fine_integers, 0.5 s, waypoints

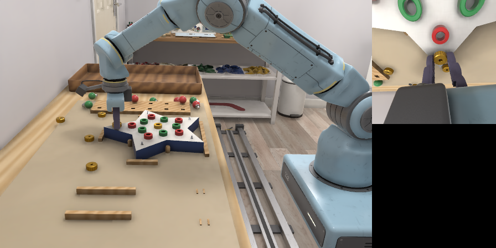R 653 -144 822, 0 0 -100, -15 99 0, 23. Base. Camera 497 737 1181, -4 -92 -38, -100 3 3
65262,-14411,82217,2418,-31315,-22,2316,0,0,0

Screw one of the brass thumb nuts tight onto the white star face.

64296,-14034,82210,-12314,-28937,83,38,-2,-1,0
